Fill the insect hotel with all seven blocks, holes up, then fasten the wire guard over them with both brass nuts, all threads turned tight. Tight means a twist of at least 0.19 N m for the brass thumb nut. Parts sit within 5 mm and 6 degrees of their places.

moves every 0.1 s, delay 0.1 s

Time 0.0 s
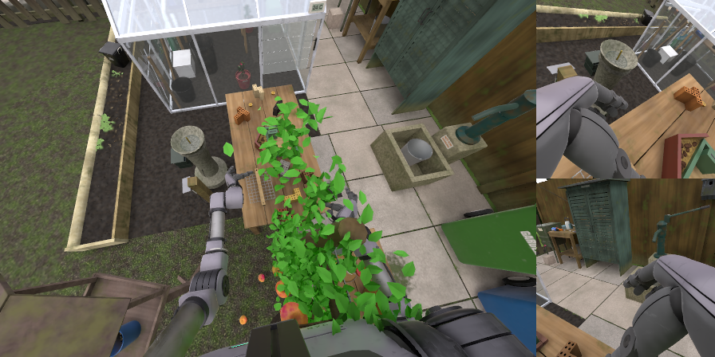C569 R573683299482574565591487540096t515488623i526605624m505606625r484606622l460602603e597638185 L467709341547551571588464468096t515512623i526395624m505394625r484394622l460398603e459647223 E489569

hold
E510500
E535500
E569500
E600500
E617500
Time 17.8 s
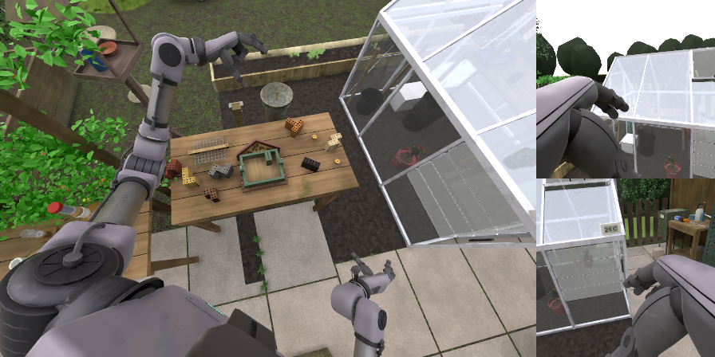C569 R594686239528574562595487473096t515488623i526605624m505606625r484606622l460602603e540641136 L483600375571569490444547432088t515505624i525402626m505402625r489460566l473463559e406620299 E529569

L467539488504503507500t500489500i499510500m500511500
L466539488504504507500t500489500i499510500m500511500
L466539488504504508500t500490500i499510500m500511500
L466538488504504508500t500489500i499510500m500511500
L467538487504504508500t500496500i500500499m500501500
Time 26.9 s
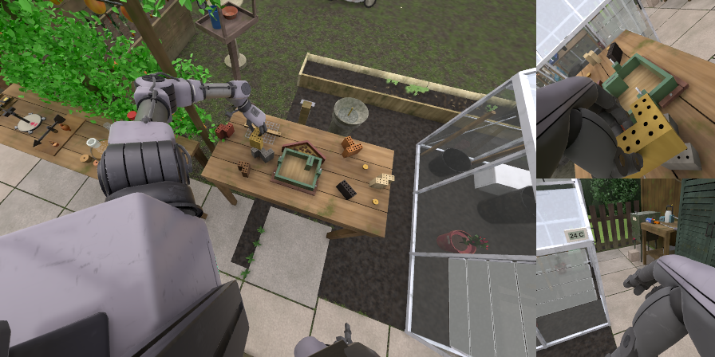C569 R574684177561574528554487417096t515488623i526605624m505606625r484606622l460602603e466639135 L486691389501600500411500545025t515475624i522435625m505435625r488457556l472460551e420598353 E570569

hold
hold
hold
L501500499500499500500
L506500495500495500500
L512499490500490500500
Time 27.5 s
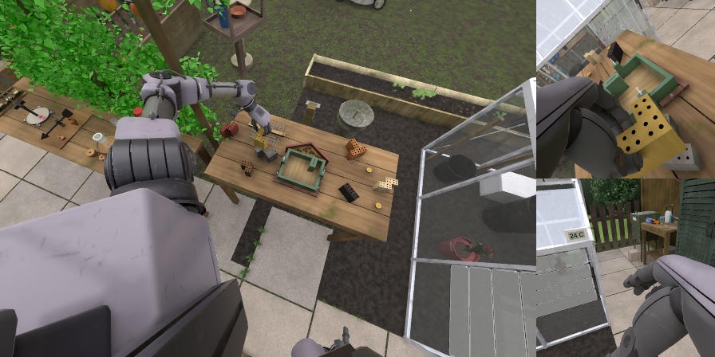C569 R572684174562574526551487415096t515488623i526605624m505606625r484606622l460602603e462639136 L492691389500600500411500546025t515475624i522435625m505435625r488457556l472460551e424598355 E572569

L518499485500486500500
L521500481500483500500
L523500479500481500500
L524500478500481499500
L524499478500481499500
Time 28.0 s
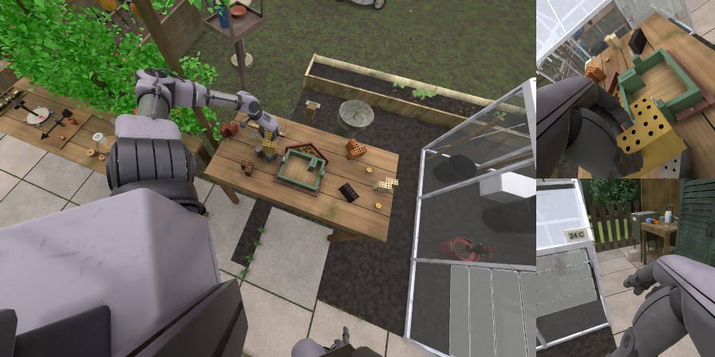C569 R572684174562574526551487415096t515488623i526605624m505606625r484606622l460602603e462639136 L503691379500600500401500517025t515475624i522435625m505435625r488457556l472460551e420597354 E572569

L524499478500481499500
L525500479500480499500
L524500479500480499500
L524500479500480499500
L524500480500481499500
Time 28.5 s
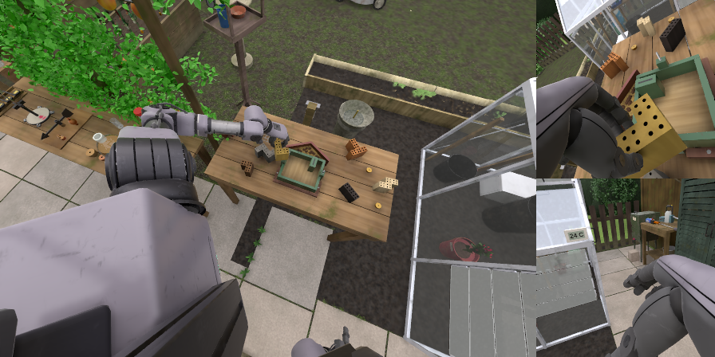C569 R572684174562574526551487415096t515488623i526605624m505606625r484606622l460602603e462639136 L514691369501600500401501485025t515475624i522435625m505435625r488457556l472460551e417614342 E572569

L524499480500481499500
L524499480500481500500
L524499480500481500500
L524500480500481500500
L524500479500481500500
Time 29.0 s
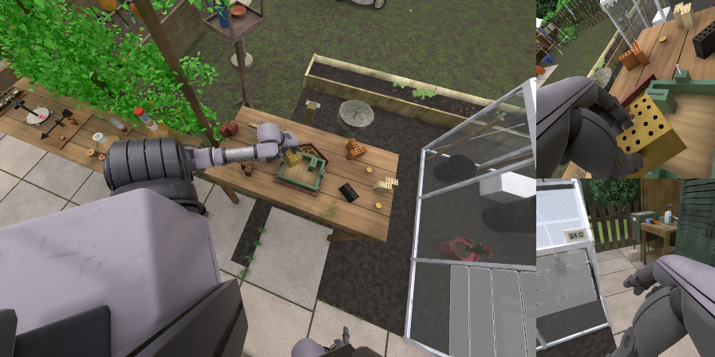C569 R572684174562574526551487415096t515488623i526605624m505606625r484606622l460602603e462639136 L527691358502600500412501452025t515475624i522435625m505435625r488457556l472460551e426638321 E572569

L523500479500481500500
L523500480501481500500
L524500479501481500500
L524500479500481499500
L524499479500481499500
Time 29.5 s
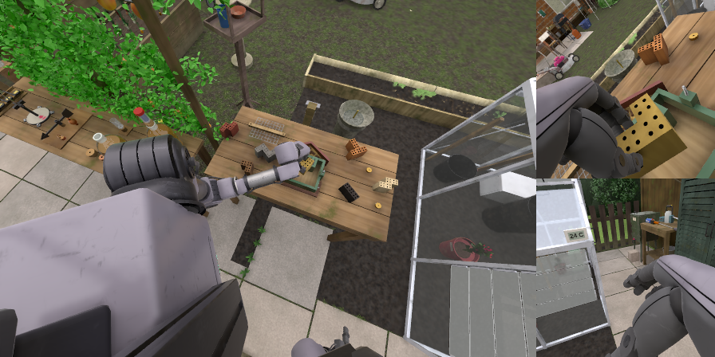C569 R572684174563574526551486415096t515488623i526605624m505606625r484606622l460602603e462639136 L540691346503600500437502422025t515475624i522435625m505435625r488457556l472460551e451652291 E572569

L523500480500482500500
L522502481500483500500t502472491m500515493
L519507484500486500500
L513513488500489500500
L507517494
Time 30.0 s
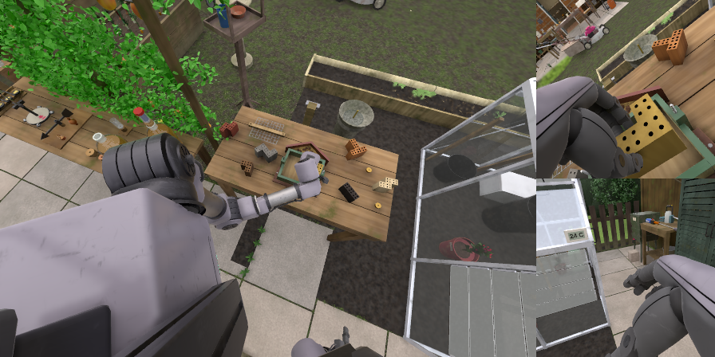C569 R572684174562574526551487415096t515488623i526605624m505606625r484606622l460602603e462639136 L551694337503600501461502408025t514476624i522435625m505436625r488457556l472460551e467652277 E572569

L503518498500498500500
L500511500
L500504500
hold
hold
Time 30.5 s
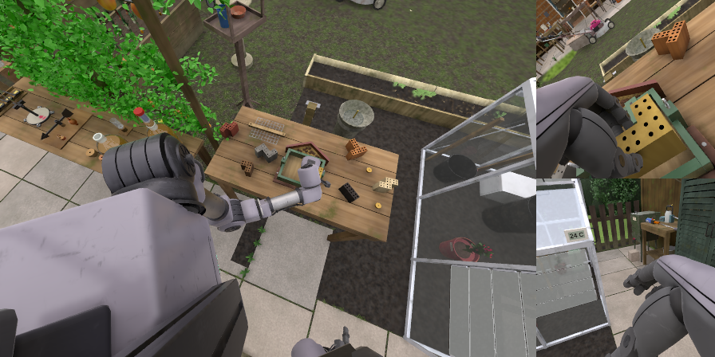C569 R572684174562574526551487415096t515488623i526605624m505606625r484606622l460602603e462639136 L551699336503600501463502407025t514476624i522435625m505436625r488457556l472460551e468652277 E572569

L500502500499500499500
L499506500
L499512501
L499516500
L500517500
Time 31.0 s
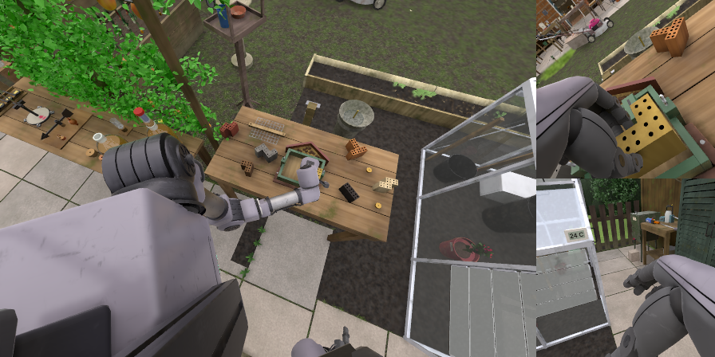C569 R572684174562574526551487415096t515488623i526605624m505606625r484606622l460602603e462639136 L551703336503600500463501407025t514476624i522435625m505436625r488457556l472460551e467652277 E572569

L500517500
L500516500
L501516499
L501519498
L501521498
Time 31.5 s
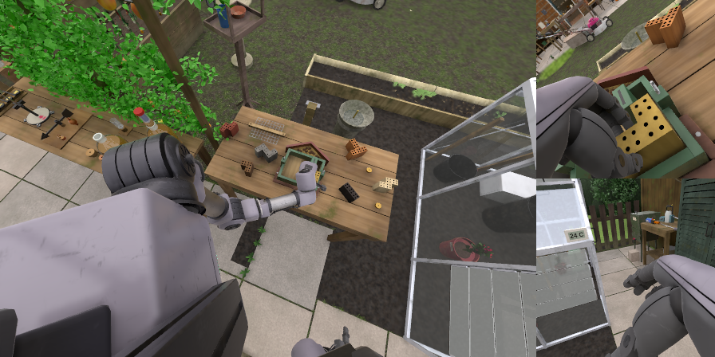C569 R572684174562574526551487415096t515488623i526605624m505606625r484606622l460602603e462639136 L551713336503600500463501407025t514476624i522435625m505436625r488457556l472460551e468652278 E572569

L501518499
L500512500
L500506500
hold
hold
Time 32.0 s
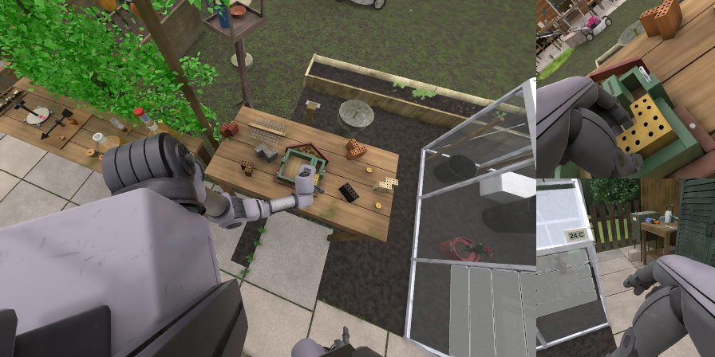C569 R572684174562574526551487415096t515488623i526605624m505606625r484606622l460602603e462639136 L552719335503600500463501407029t514478625i522434625m505434625r488457556l472460551e469652279 E572569

Lt503479494i499510497m500511496
Lt501493499i500504499m500504499
Lt500501500i500499500m500499500
hold
Li500499500m500499500
Lt500500499i500499500m500499500
Lt500502500i500497500m500497500
Lt500506500i501493500m500492500r500501503l500501502
Lt500504500m500494500r500502506l500501504
Lt501501500r500503507l500501504
Lm500499500r500502506l500501505
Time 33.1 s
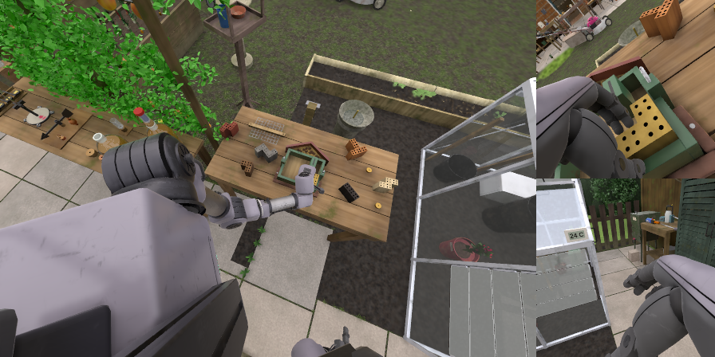C569 R572684174562574526551487415096t515488623i526605624m505606625r484606622l460602603e462639136 L552719335504600500463501407041t514482624i523426625m505427625r489459561l473461554e469652279 E572569

Lt501498500r500501504l500501504
Lt500499500l500501503
Ll500501502
Lr500500501
L500499500
L500490500
L500479500
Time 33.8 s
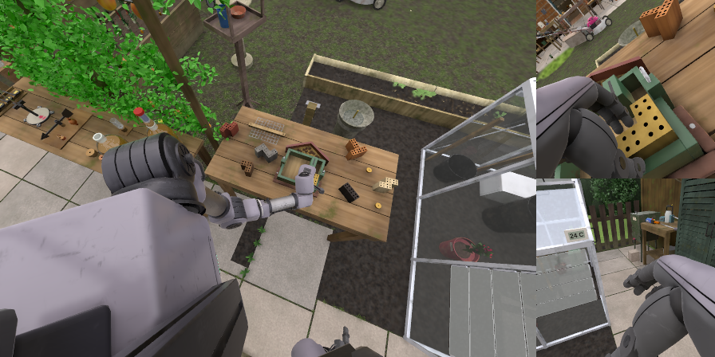C569 R572684174562574526551487415096t515488623i526605624m505606625r484606622l460602603e462639136 L551718335503600500463501407040t515481624i523426625m505426625r489460566l473463559e468652279 E572569

L498470501500499501500
L495466504501498501500t500502500i500498500m500498500
L488470509503495500500
L480480514504491498500i500498500m500498500
L472491518506488496500
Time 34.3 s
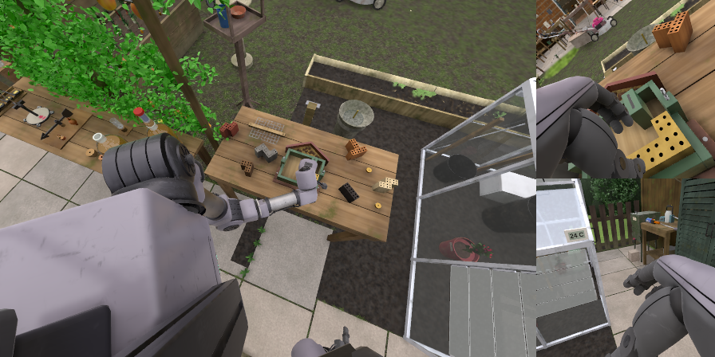C569 R572684174562574526551487415096t515488623i526605624m505606625r484606622l460602603e462639136 L548703338504600503468504405043t515482624i523424626m505424625r489460566l473463559e464652278 E572569

L467497522507486493500
L465501522507486492500
L465502523507485492500
L466502524506485491500
L465502524505485491500
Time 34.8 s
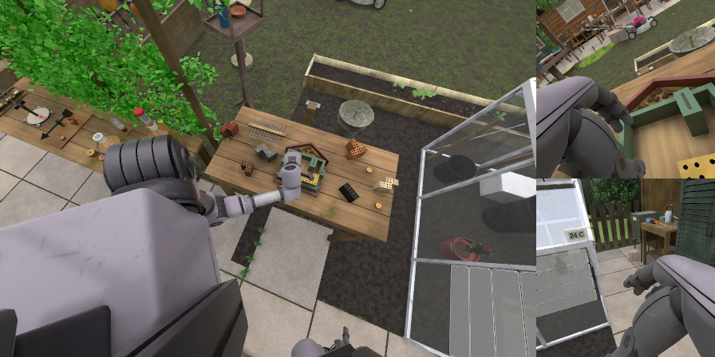C569 R572684174562574526551487415096t515488623i526605624m505606625r484606622l460602603e462639136 L531702350514598517495518402044t515482624i523424626m505424625r489460566l473463559e448653283 E572569

L465503524503486493500
L465503524500486495500
L467504525496486498500
L468505525493486501500
L467506526491485504500
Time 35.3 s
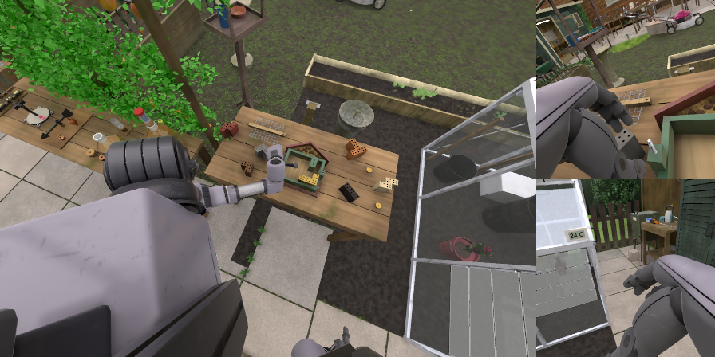C569 R572684174562574526551487415096t515488623i526605624m505606625r484606622l460602603e462639136 L515704362519596522519518404044t515482624i523424626m505424625r489460566l473463559e438651291 E572569

L467506525490485505500
L467506526490485505500
L467506526491485506500
L470507524492486506500
L473509522492488506500
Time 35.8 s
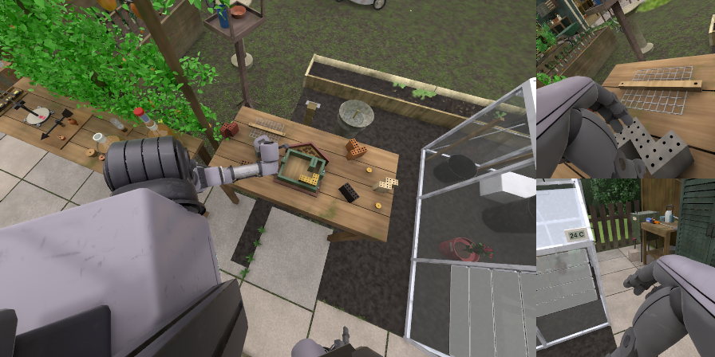C569 R572684174562574526551487415096t515488623i526605624m505606625r484606622l460602603e462639136 L495708376506600507547504412044t515482624i523424626m505424625r489460566l473463559e434645311 E572569

L479512517494491505500
L486513511496494503500
L492509504498496502500
hold
L500500500
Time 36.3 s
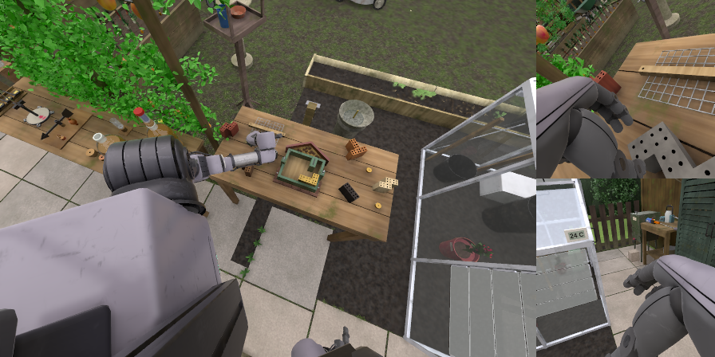C569 R572684174562574526551487415096t515488623i526605624m505606625r484606622l460602603e462639136 L486713382500600499557499418044t515482624i523424626m505424625r489460566l473463559e435643316 E572569

hold
L500501500
L500506500
L501512500500501500500
L501515500
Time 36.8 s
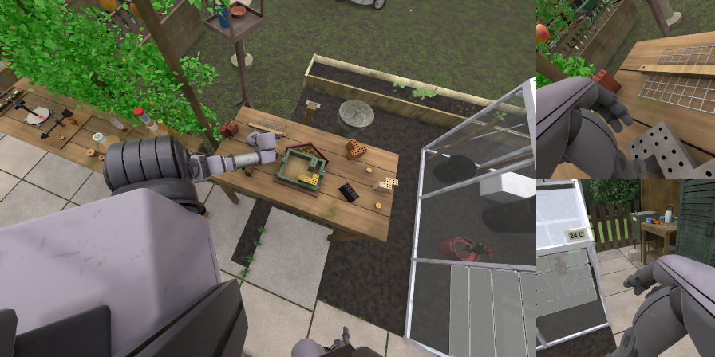C569 R572684174562574526551487415096t515488623i526605624m505606625r484606622l460602603e462639136 L486714382500600500558500418044t515482624i523424626m505424625r489460566l473463559e436643316 E572569

L500516501
L500514501
L500511500
hold
L500502500
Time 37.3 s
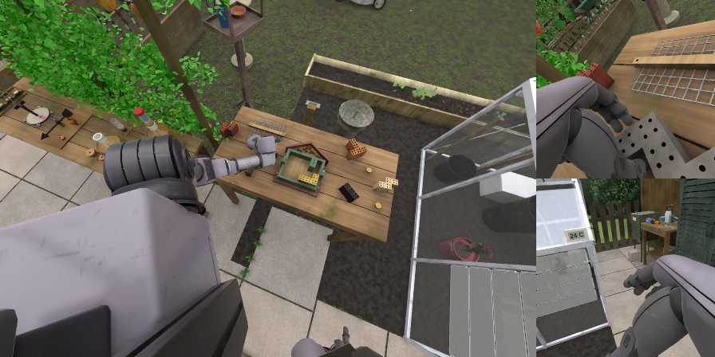C569 R572684174562574526551487415096t515488623i526605624m505606625r484606622l460602603e462639136 L486722382500600499557500418044t515482624i523424626m505424625r489460566l473463559e440645313 E572569

hold
Lt500496500i500504500m500503500
Lt500495500i499505500m500505500
Lt500495500i499505500m500505500
Lt500496500i499506500m500505500
Lt500496500i499506500m500505500
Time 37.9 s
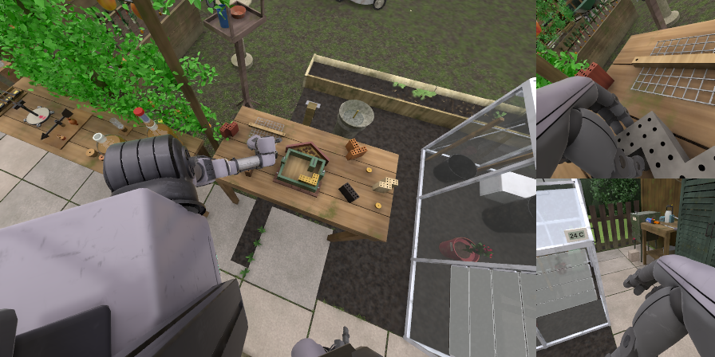C569 R572684174562574526551487415096t515488623i526605624m505606625r484606622l460602603e462639136 L486722383500600500557500418034t515477624i523429626m505429625r489460566l473463559e440645313 E572569

Li499506500m500505500
Lt500501500i500501500m500505500
Lt500496499i500504499m500502499
Lt501484496i499508497m500506497r500500498l500500498
Lt502473492i499513496m500510496r500500497
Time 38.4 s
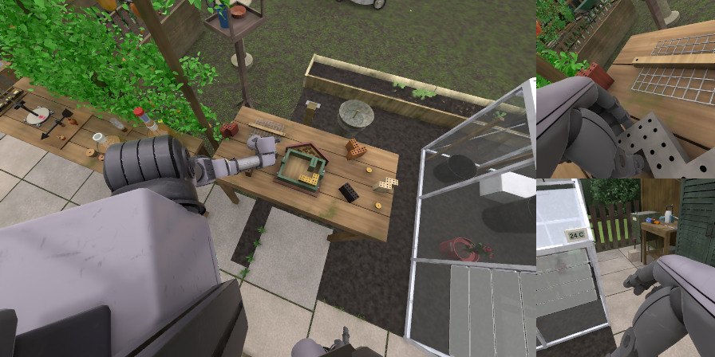C569 R572684174562574526551487415096t515488623i526605624m505606625r484606622l460602603e462639136 L486722383500600500557500418028t515477624i522434626m505434625r489460566l473463559e440645313 E572569

L500496500t503471490i499514495m500512495r500500497l500500497
L500488500i499515496r500500497
L500477501r500500497l500500498
L500466501r500500497l500500498
L500457500i499515495r500500497l500500498
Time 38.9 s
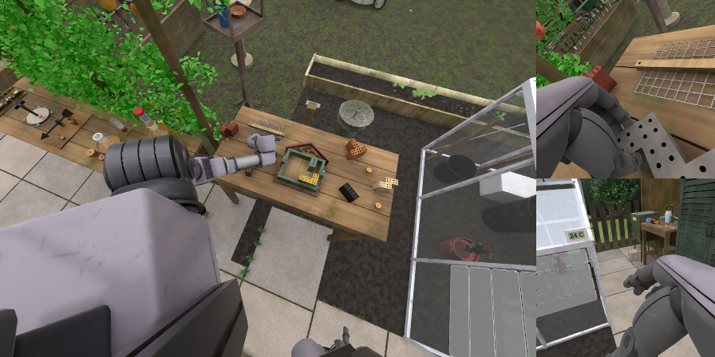C569 R572684174562574526551487415096t515488623i526605624m505606625r484606622l460602603e462639136 L486715383500600500557500418025t514474624i522434626m505434625r489460561l473463556e436643316 E572569

L500452500500500500500
L500454500r500499497l500499498
L500460500
L500473500
L500487500r500499499l500499498
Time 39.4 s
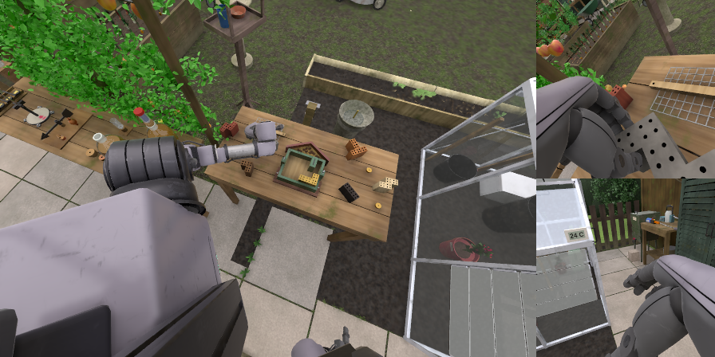C569 R572684174562574526551487415096t515488623i526605624m505606625r484606622l460602603e462639136 L486694382500600500557500418025t514474624i522434626m505434625r488459557l473462553e428637324 E572569

L500497500
hold
Lr500499499l500499499
hold
L502500500500501499500
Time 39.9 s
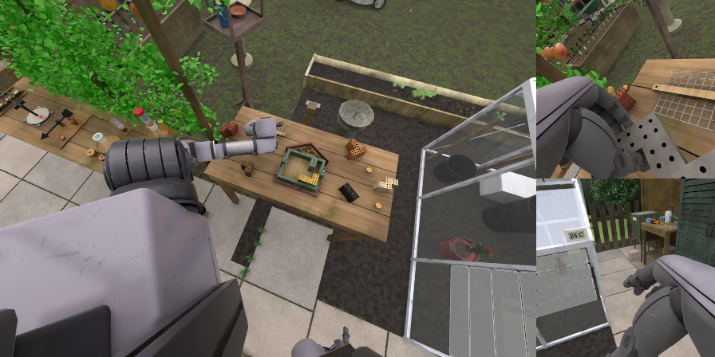C569 R572684174562574526551487415096t515488623i526605624m505606625r484606622l460602603e462639136 L486691382500600500557500418025t514474624i522434626m505434625r488457555l472460550e427635326 E572569

L511500498500505499500
L522499496500510499500
L533500493500514499500
L538500492500517499500
L541500492500518499500
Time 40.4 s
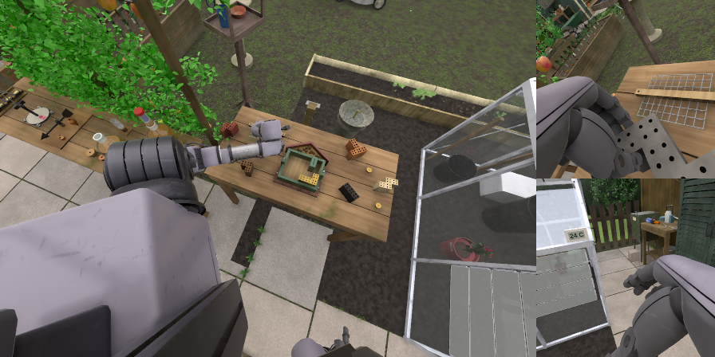C569 R572684174562574526551487415096t515488623i526605624m505606625r484606622l460602603e462639136 L497691380501600500543499410025t514474624i522434626m505434625r488457555l472460550e432639322 E572569

L542499492500518498500
L542499492500519498500
L542500491500519498500
L542500491500519498500
L542499492500519498500
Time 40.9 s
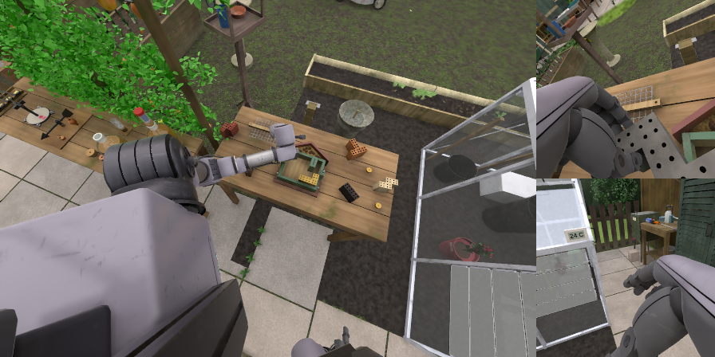C569 R572684174562574526551487415096t515488623i526605624m505606625r484606622l460602603e462639136 L521691375503600499507498400025t514474624i522434626m505434625r488457555l472460550e448647313 E572569

L541499492500518498500
L541500492500518498500
L540500492500518498500
L538501492500517498500
L532507493500515498500t505472491
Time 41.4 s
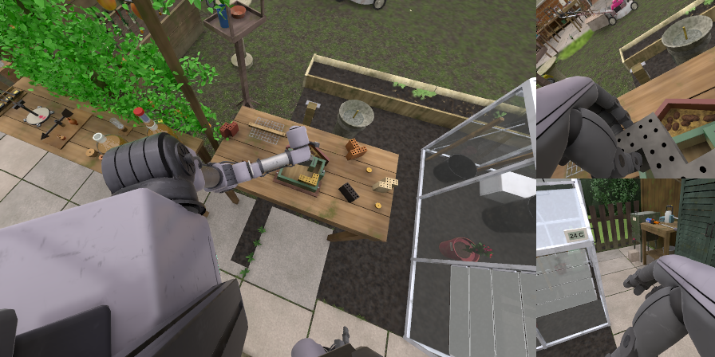C569 R572684174562574526551487415096t515488623i526605624m505606625r484606622l460602603e462639136 L540691372504600498477499403025t514474624i522434626m505434625r488457555l472460550e460648309 E572569

L524514495500511498500
L512518498500506499500
L505518499500502499500
L501511500
hold
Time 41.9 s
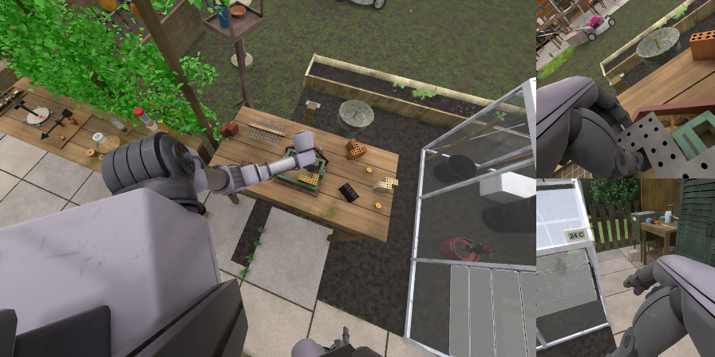C569 R572684174562574526551487415096t515488623i526605624m505606625r484606622l460602603e462639136 L549699370506600497464499407025t516474624i522434626m505434624r488457555l472460550e467648306 E572569

hold
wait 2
Lt502472490i499516495m500511496
L500500500500501500500
L500503501499502500500
L499505501498503500500
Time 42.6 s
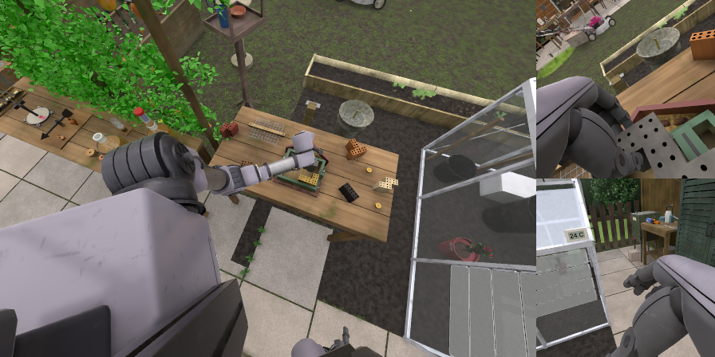C569 R572684174562574526551487415096t515488623i526605624m505606625r484606622l460602603e462639136 L549699370506600497463500407025t515474624i522434626m505434625r488457555l472460550e467648306 E572569

L499506501
L500509500
L500512499
L501514500
L500514500500501500500
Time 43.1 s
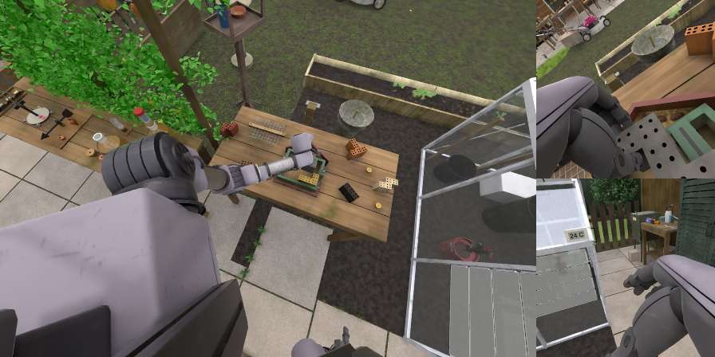C569 R572684174562574526551487415096t515488623i526605624m505606625r484606622l460602603e462639136 L549704370506600496461498408025t515474624i522434626m505434625r488457555l472460550e467648306 E572569

L500514500
L500515500
L501518501
L502521501
L502520501
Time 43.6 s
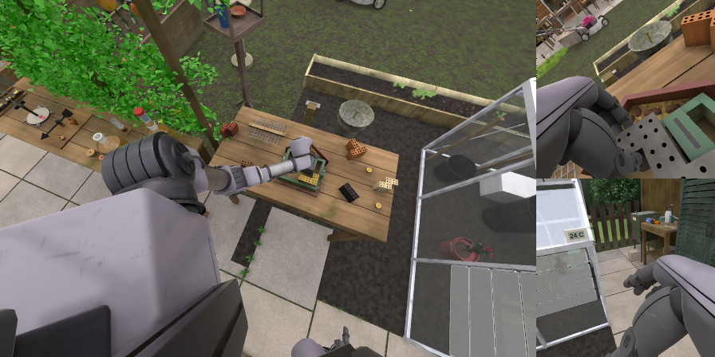C569 R572684174562574526551487415096t515488623i526605624m505606625r484606622l460602603e462639136 L549713370505600495460498408025t515474624i522434626m505434625r488457555l472460550e470648306 E572569

L501514500
L500508500
hold
hold
hold
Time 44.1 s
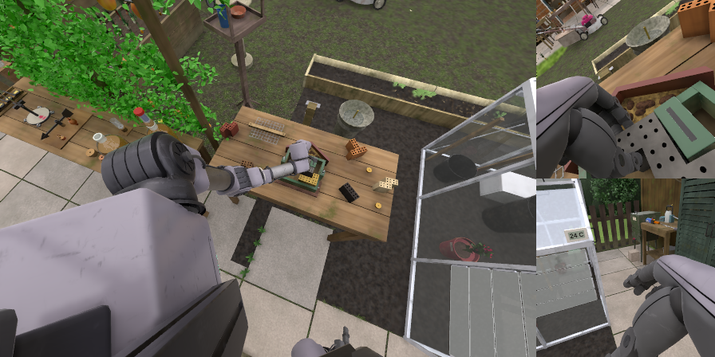C569 R572684174562574526551487415096t515488623i526605624m505606625r484606622l460602603e462639136 L550719370506600496460498408025t515474624i522434626m505434625r488457555l472460550e472647305 E572569

hold
L500500501t502485496i499508497m500506498
Lt501500500i500501500m500501500
Lt500501500i500499500m500499500
hold
Lt500499500i500499500m500499500
Lt500500499i500499500m500499500
Lt500504500i500495500m500495500r500500501
Lt500506500i501494500m500493500r500502505l500501504
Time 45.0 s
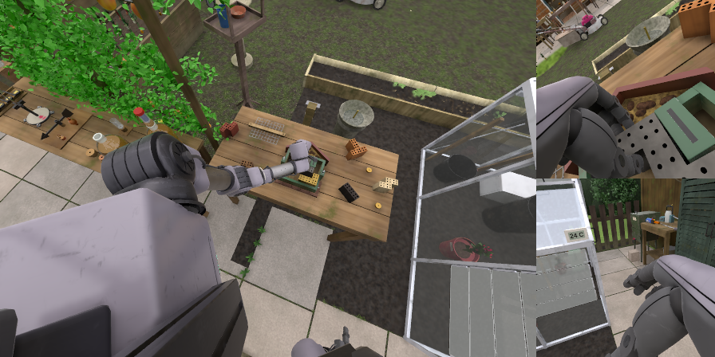C569 R572684174562574526551487415096t515488623i526605624m505606625r484606622l460602603e462639136 L550719370506600496460498408031t515477624i522432626m505432625r488457555l472460550e472647306 E572569

Lt500504500m500495500r500503506l501503505
Lt500501500r500502507l501503506
Lt500499500r500500506l500501505
Lr500500504
Ll500499502
